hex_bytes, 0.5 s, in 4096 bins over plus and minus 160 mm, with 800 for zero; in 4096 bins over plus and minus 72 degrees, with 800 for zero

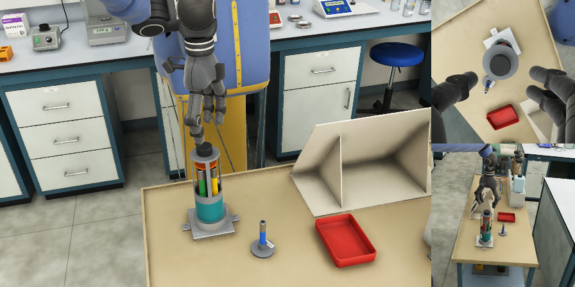R -49 479 806, 0 100 0, 33 0 94, 69, tips 0 -47 177, 15 45 178, -15 45 178. Camera 1584, -3 55 84, 100 6 0

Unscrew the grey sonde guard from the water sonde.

8487ACA66800800800C1C8008608028007B48028007B4802
